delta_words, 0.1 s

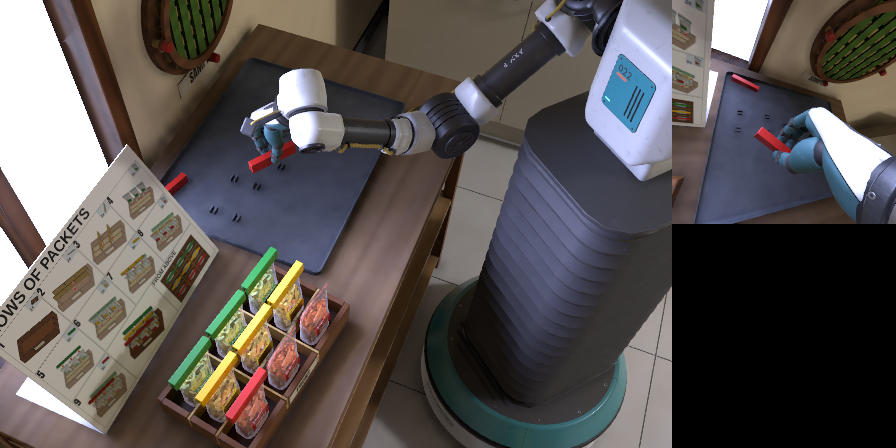R -117 1046 906, 6 99 -12, -64 13 76, 8, tips 17 38 125, 22 62 124, 5 60 121, -10 40 66, -22 39 59. Base. Camera 2044, 0 82 58, 100 0 0

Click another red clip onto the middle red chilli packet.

R away 1 close 7t501526489i499487496m500488493r500500501l500500500 B502501509
